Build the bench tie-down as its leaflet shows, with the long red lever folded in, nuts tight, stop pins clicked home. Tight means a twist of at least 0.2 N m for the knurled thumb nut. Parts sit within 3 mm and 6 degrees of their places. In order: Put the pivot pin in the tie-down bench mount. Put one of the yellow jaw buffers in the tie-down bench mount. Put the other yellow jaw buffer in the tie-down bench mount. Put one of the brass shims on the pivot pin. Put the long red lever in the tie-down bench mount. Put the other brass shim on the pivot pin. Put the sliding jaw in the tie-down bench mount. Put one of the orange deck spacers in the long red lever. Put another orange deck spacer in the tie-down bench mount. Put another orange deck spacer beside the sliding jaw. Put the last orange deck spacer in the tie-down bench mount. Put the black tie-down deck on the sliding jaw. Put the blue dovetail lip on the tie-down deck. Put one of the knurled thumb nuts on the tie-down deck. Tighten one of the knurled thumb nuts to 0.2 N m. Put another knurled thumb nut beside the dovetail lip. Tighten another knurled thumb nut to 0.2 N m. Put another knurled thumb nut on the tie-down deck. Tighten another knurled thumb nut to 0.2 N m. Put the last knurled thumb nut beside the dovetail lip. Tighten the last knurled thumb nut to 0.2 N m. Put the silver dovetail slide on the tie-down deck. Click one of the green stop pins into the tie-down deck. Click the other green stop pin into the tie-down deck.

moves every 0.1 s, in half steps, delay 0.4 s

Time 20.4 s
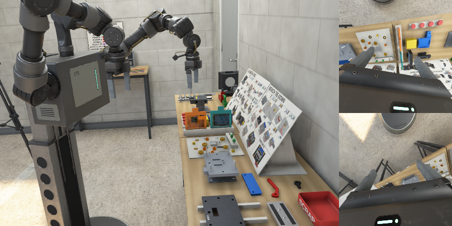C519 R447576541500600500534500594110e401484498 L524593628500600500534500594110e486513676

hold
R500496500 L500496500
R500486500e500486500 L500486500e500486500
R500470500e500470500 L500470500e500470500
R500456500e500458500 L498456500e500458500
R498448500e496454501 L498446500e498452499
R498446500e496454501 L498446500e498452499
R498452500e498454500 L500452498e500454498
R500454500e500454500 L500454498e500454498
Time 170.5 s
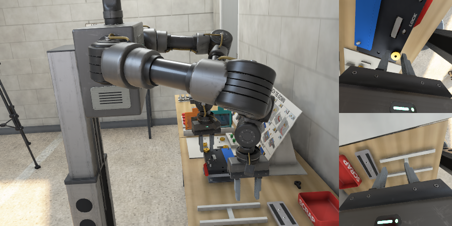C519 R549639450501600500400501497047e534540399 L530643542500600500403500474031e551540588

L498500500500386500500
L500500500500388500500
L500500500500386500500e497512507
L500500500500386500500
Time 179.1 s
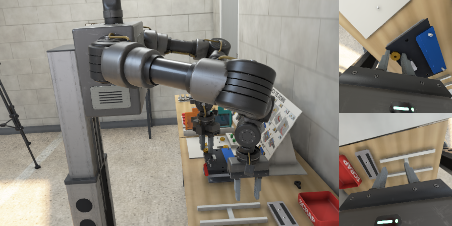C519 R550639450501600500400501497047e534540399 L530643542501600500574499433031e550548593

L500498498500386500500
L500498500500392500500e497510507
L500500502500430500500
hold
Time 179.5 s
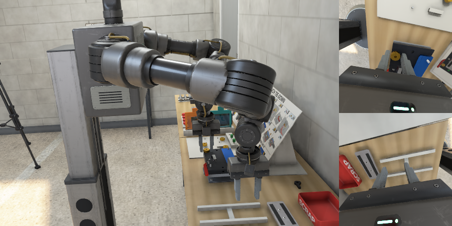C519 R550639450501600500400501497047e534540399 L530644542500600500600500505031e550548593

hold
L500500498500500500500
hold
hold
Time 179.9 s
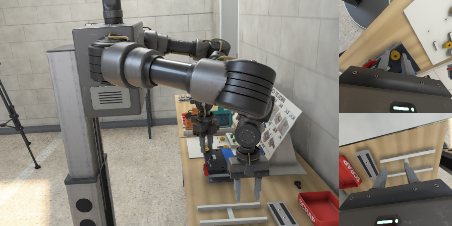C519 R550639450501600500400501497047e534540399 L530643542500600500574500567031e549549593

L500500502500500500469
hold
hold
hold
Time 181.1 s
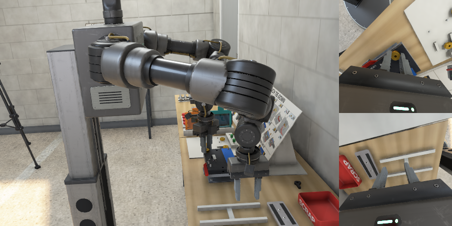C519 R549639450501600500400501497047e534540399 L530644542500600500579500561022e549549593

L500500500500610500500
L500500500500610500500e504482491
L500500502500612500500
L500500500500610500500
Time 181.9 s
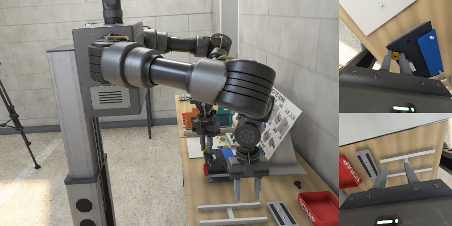C519 R549639450501600500400501497047e534540399 L530644542500600500566500425022e550544590

L500500500500610500500
L500500500500610500500e501484487
L500500500500610500500
L500500500500610500500
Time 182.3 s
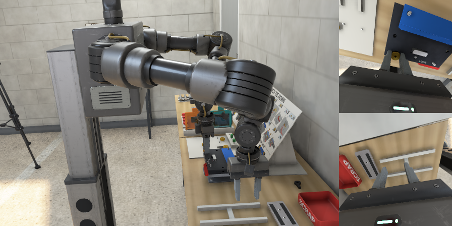C519 R549639450501600500400501497047e534540399 L530644542500600500496500400022e551541589

L500500500500610500500
L500500500500608500500
L500500500500610500500e501502504
L500500500500610500500
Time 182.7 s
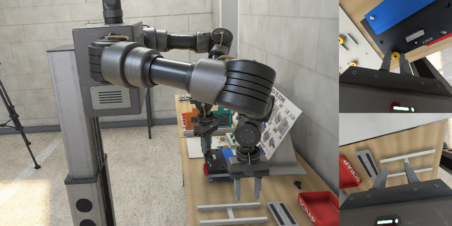C519 R549639450501600500400501497047e534540399 L530644542500600500428500430022e551538586

L500500500500610500500
L500500500500610500500e499498496
L500500500500610500500e499506504
L500500500500610500500
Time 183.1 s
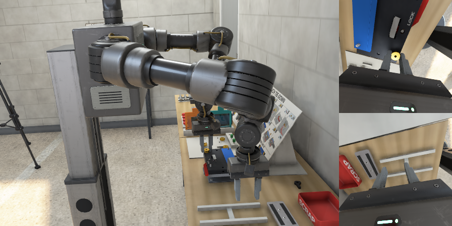C519 R549640450501600500400501497047e534540399 L530644542500600500400500499022e551537585

L500500500500612500500
L500500500500610500500
L500500500500588500500
L500500500500546500500
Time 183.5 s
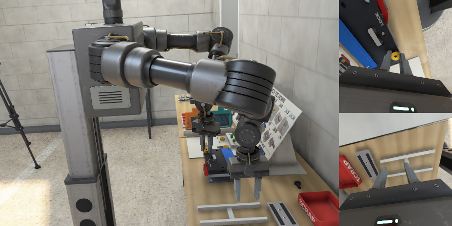C519 R550639450501600500400501497047e534540399 L530644542500600500427500568022e551537586

hold
L500500500500502500500
hold
hold
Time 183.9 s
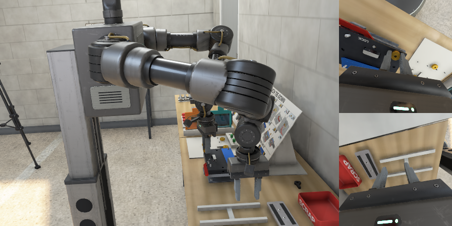C519 R549639449501600500400501497047e534540399 L530644542500600500484500599022e551536585

L500500500500500500510
L500500500500500500509
hold
hold
L498500500500492500500
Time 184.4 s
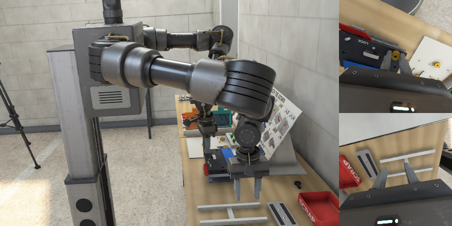C519 R549639450501600500400501497047e534540399 L530644542500600500487500599022e551535584

L498500500500456500500
L500498500500416500500
L500498502500392500500
L500500502500386500500
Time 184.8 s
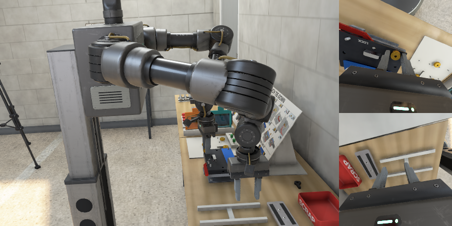C519 R550639450501600500400501497047e534540399 L530644542500600500486500599031e551535584

L500502500500388500500e497516507
L500500500500386500500
L500498500500386500500
L500500500500386500500
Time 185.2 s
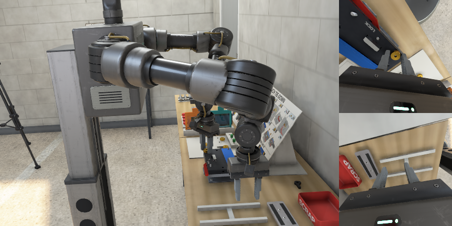C519 R550639450501600500400501497047e534540399 L530643542500600500435500576031e551537586

L500502500500386500500e499510504
L500500500500386500500
L500498500500386500500
L500498500500388500500
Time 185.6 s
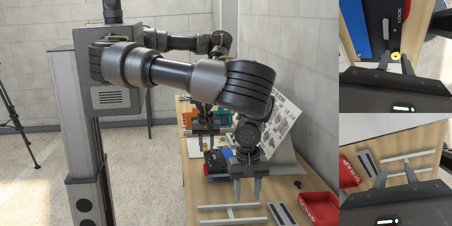C519 R549639449501600500400501497047e534540399 L530643542500600500400500508031e551541589

L498502500502386500500
L498502500502386500500
L500500500500386500500
L500500500500388500500e498510509
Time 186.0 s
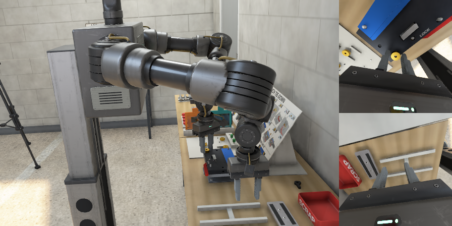C519 R549639450501600500400501497047e534540399 L530643542500600500424500435031e551543590

L500500500500386500500
L500500500500388500500
L500500500500388500500
L500500500500388500500e498506500
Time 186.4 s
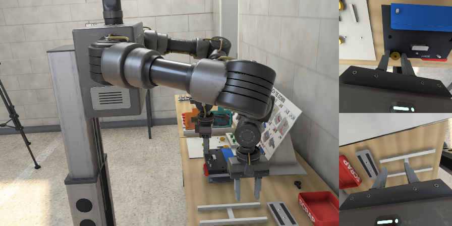C519 R550639450501600500400501497047e534540399 L530644542500600500492500400031e550547592

L500500500500386500500e502488491
L500500500502386500500
L500498500500386500500e500500498
L498500500500386500500
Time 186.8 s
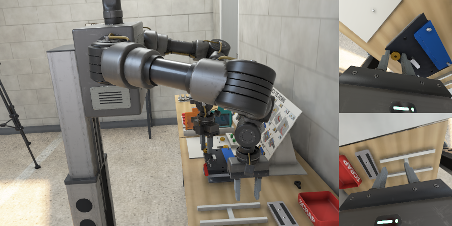C519 R549639450501600500400501497047e534540399 L530644542500600500565500424031e549550594

L500500500500386500500e502496500
L498500500500386500500e503490495
L500498500500386500500
L498500500500394500500e499506504
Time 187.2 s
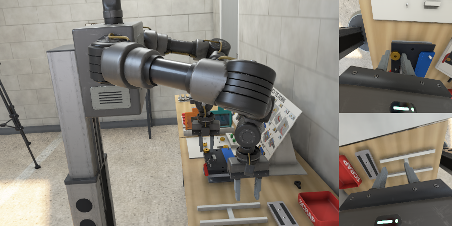C519 R549640449501600500400501497047e534540399 L530644542500600500600500492031e549549593

L500500500500430500500
L500500500500470500500
hold
hold
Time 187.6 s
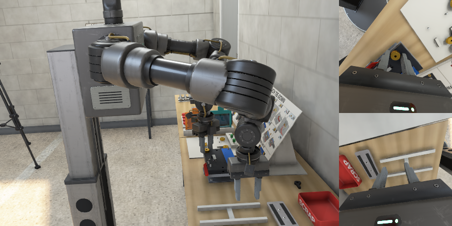C519 R550639450501600500400501497047e534540399 L530644542500600500576500565031e549549593

hold
L500500500500500500469
hold
hold
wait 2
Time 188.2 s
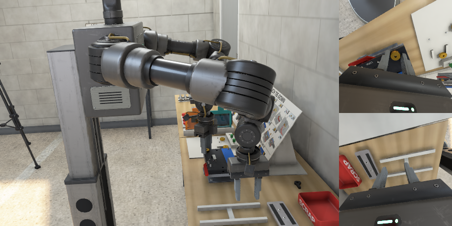C519 R549639450501600500400501497047e534540399 L530644542500600500560500580031e549549593

hold
L500500500500524500500
L500500500500564500500
L500500500500596500500e503486495
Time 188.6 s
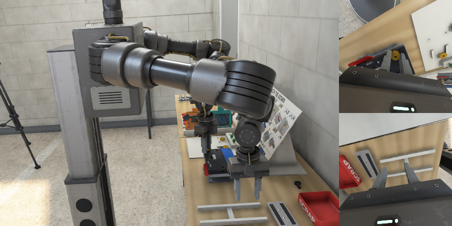C519 R550639450501600500400501497047e534540399 L530644542500600500560500580022e549549593

L500500500500608500500
L500500500500610500500
L500500500500612500500e504482493
L500500500500612500500
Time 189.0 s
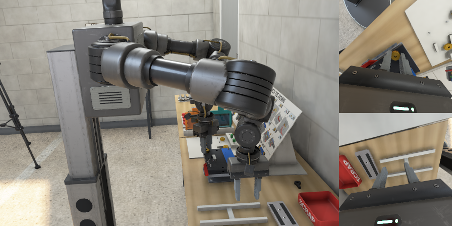C519 R549639450501600500400501497047e534540399 L530644542500600500580500560022e549549593

L500500500500612500500
L500500500500610500500
L500500500500610500500e502486491
L500500500500612500500
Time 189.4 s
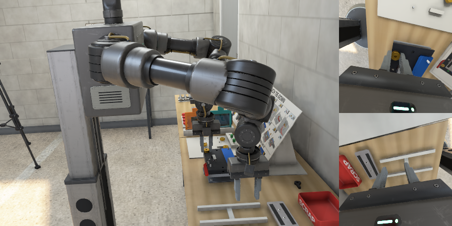C519 R549640450501600500400501497047e534540399 L530644542500600500599500487022e550546591

L500500500500612500500
L500500500500610500500e503480487
L500500500500612500500
L500500500500612500500
